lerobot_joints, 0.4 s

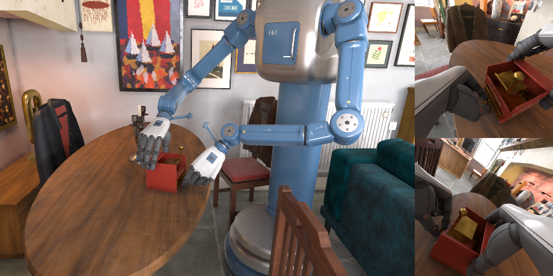R joints 19 45 -43 100 36 -37 12, 702 -225 104, 16 10 -98, 85 49 19, 129, tips 22 -8 177, 30 146 178, 6 138 179, -17 136 173, -39 138 151. L joints 28 20 -72 92 -5 -56 118, 640 -111 36, 14 -58 -80, -91 -40 14, 1, tips 22 -50 177, 23 -81 178, 9 -62 91, -14 -58 81, -31 -59 73. Torso joints 553. Camera 1367 704 583, -69 -66 -31, -70 71 3
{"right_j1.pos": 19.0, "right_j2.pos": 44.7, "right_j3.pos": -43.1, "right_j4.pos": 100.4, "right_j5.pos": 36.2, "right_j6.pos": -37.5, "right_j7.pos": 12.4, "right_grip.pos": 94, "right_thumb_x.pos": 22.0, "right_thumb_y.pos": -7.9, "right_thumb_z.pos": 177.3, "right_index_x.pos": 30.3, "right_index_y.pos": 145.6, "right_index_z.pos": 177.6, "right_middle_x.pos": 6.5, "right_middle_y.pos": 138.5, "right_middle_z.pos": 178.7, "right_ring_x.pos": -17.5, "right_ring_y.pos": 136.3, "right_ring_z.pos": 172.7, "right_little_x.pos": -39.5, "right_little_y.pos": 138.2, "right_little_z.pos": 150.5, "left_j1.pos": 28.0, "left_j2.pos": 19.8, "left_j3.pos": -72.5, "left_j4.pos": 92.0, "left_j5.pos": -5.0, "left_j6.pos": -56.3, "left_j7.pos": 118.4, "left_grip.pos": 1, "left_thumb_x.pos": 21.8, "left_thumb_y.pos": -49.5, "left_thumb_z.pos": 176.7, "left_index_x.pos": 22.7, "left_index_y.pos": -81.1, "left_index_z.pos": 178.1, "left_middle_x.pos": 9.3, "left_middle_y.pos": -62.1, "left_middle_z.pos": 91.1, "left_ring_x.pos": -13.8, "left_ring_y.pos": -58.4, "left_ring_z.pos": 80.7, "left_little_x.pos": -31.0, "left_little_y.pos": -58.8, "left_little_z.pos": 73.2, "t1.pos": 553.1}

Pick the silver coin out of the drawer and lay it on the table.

{"right_j1.pos": 19.4, "right_j2.pos": 44.6, "right_j3.pos": -43.3, "right_j4.pos": 100.3, "right_j5.pos": 36.5, "right_j6.pos": -38.3, "right_j7.pos": 12.3, "right_grip.pos": 87, "right_thumb_x.pos": 22.0, "right_thumb_y.pos": 11.1, "right_thumb_z.pos": 181.3, "right_index_x.pos": 28.9, "right_index_y.pos": 130.8, "right_index_z.pos": 181.9, "right_middle_x.pos": 6.5, "right_middle_y.pos": 124.5, "right_middle_z.pos": 178.7, "right_ring_x.pos": -18.5, "right_ring_y.pos": 134.3, "right_ring_z.pos": 173.7, "right_little_x.pos": -39.5, "right_little_y.pos": 138.4, "right_little_z.pos": 150.6, "left_j1.pos": 25.5, "left_j2.pos": 25.9, "left_j3.pos": -72.2, "left_j4.pos": 98.1, "left_j5.pos": -5.8, "left_j6.pos": -56.0, "left_j7.pos": 119.2, "left_grip.pos": 0, "left_thumb_x.pos": 23.0, "left_thumb_y.pos": -67.8, "left_thumb_z.pos": 170.6, "left_index_x.pos": 25.0, "left_index_y.pos": -64.9, "left_index_z.pos": 172.0, "left_middle_x.pos": 9.3, "left_middle_y.pos": -64.1, "left_middle_z.pos": 89.1, "left_ring_x.pos": -14.4, "left_ring_y.pos": -61.5, "left_ring_z.pos": 78.8, "left_little_x.pos": -30.7, "left_little_y.pos": -59.1, "left_little_z.pos": 72.1, "t1.pos": 552.6}
